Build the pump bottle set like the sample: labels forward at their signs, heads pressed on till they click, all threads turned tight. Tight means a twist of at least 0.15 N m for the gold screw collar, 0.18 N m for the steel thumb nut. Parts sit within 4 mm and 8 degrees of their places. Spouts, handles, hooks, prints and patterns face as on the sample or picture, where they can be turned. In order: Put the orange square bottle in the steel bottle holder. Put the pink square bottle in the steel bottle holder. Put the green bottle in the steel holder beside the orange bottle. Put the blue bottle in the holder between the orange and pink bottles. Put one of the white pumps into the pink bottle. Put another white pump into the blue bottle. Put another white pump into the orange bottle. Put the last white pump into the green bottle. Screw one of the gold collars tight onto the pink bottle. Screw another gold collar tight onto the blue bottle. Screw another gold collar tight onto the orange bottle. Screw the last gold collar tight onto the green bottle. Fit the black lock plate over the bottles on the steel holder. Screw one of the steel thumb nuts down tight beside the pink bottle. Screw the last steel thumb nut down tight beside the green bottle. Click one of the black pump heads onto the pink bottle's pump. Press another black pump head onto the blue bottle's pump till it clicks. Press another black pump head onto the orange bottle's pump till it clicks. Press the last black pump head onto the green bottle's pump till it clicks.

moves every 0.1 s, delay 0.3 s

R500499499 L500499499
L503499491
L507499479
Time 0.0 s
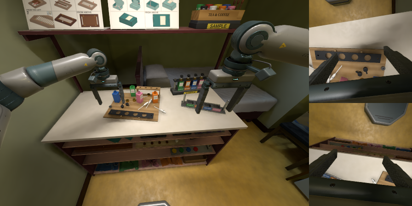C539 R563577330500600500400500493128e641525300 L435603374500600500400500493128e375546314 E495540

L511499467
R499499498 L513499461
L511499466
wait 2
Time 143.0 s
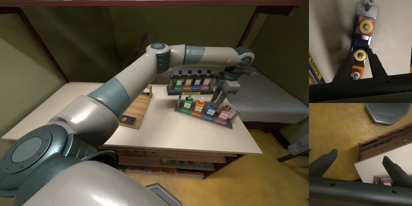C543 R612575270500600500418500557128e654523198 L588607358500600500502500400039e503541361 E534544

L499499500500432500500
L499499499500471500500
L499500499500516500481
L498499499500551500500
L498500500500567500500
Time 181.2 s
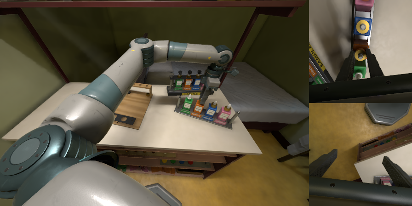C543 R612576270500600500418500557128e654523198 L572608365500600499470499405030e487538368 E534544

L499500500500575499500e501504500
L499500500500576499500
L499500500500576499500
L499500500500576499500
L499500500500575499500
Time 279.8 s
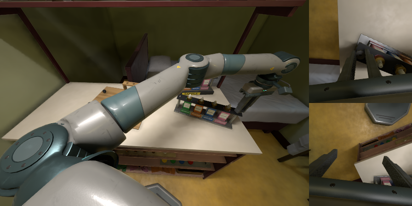C543 R612576270500600500418500557128e654523198 L618608345500600500400500496025e532543338 E534544

L499500500500571500500
L499500500500552500500
L499500500500530500500
hold
hold
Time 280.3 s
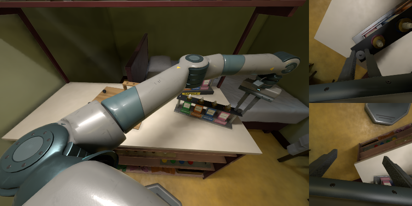C543 R612576270500600500418500557128e654523198 L618608345500600500444500583025e532544338 E534544

hold
hold
hold
L499499500501477500510
L499499500501453500508
L499499499500435500500
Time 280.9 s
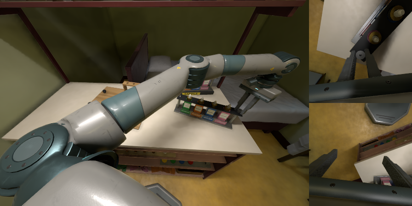C543 R612576270500600500418500557128e654523198 L618608345500600500460500592025e533544338 E534544

L498499498500428499500
L498498498500426499500
L497498499500425499500
L498498500500424500500
L498499500500424500500
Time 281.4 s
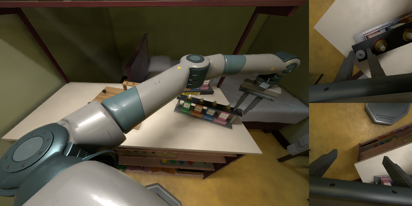C543 R611576270500600500418500557128e653523198 L618608345499600500416500554035e532543337 E534544

L498499500500425500500
L498499499500425500500
L498499499500425500500
L498499499500424500500
L498499499501424500500
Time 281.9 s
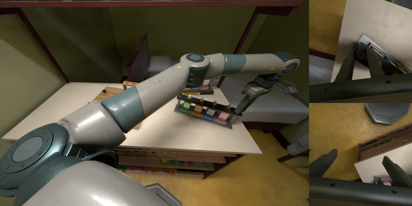C543 R611576270500600500418500557128e654523198 L618608345500600500411500455033e532543338 E534544

L498499500501425500500
L498499500501425499500
L498499500500425499500
L498499500500424499500
L498499499500424500500
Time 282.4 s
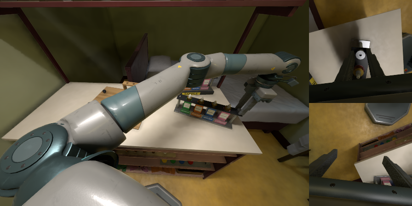C543 R611576270500600500418500557128e654523198 L618608345499600500494500400033e533542337 E534544

L498499499500425500500e504496495
L498498499500425500500
L498498500501425500500
L498498500500432500500
L498499499500471500500
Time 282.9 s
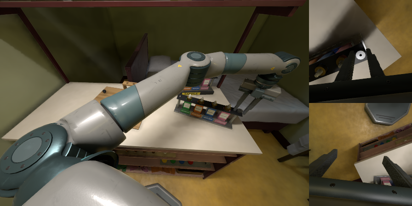C543 R612576270500600500418500557128e654523198 L618608345500600500583500445033e532541337 E534544

L498499499500515500481
L498499499500550500500
L498500499500567500500
L498500499500573500500
L498500499500575500500
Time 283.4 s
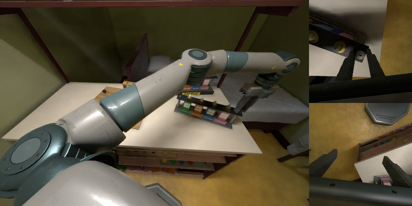C543 R612576270500600500418500557128e654523198 L618608345500600500600500506025e532540337 E534544

L498500499500575500500
L498500499500575500500
L498500499500575500500
L498500499500576500500
L498500500500576500500
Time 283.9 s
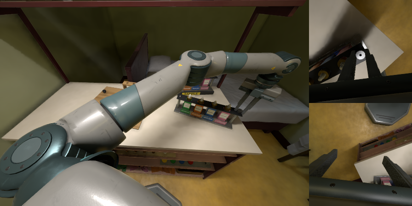C543 R612576270500600500418500557128e654523198 L618608345500600500561500421025e532541337 E534544

L498500500500576500500
L498500500500575501500
L498500500500575501500
L498500500500575501500
L498500500500575500500
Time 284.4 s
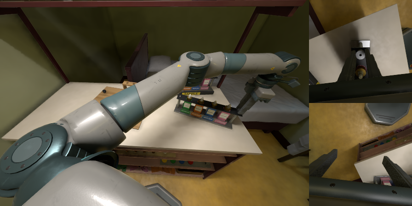C543 R612576270500600500418500557128e654523198 L618608345500600500463500407025e532542338 E534544

L498500500500575500500
L498500500500575500500
L498500500500576500500
L498500500500576500500
L498500500500576501500
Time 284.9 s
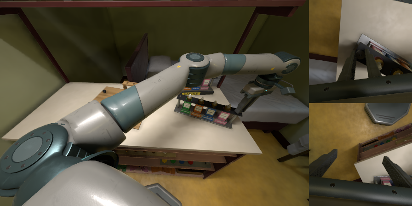C543 R612576270500600500418500557128e654523198 L618608345500600500401500485025e532543338 E534544

L499500500500572501500
L499500500500552500500
L499500500500530500500
hold
hold
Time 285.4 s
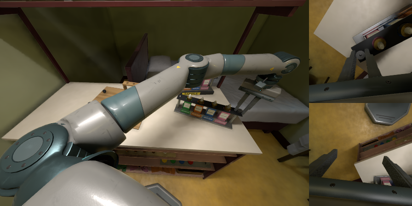C543 R612576270500600500418500557128e654523198 L618608345500600500437500578024e532543338 E534544

hold
hold
hold
L499500500500476500510
L499500500500453500508
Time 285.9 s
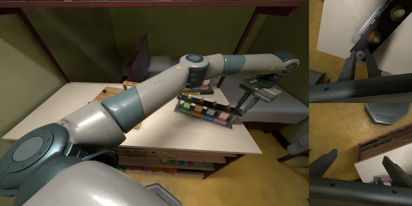C543 R612576270500600500418500557128e654523198 L618608345500600500460500591024e533544338 E534544

L499500500501434500500
L498498499501427500500
L498497499501425500500
L498498499500425499500
L498499499500425499500
